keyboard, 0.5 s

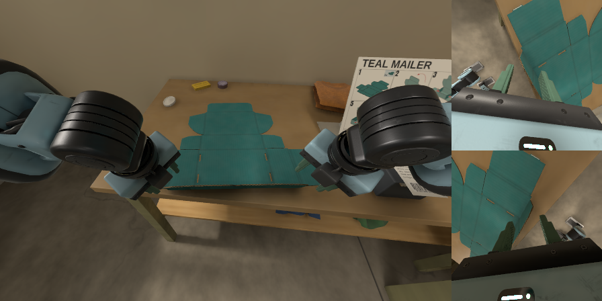R 195 322 210, -1 95 31, 67 24 -71, 50. L -140 325 207, -1 95 32, 63 -25 74, 50. Base. Head 0 48. Camera 437, 0 74 67, 100 0 0

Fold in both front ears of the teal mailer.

R> f56 w11 i8 e2 j1 x3 L> d2 f55 w6 i8 q1 x3
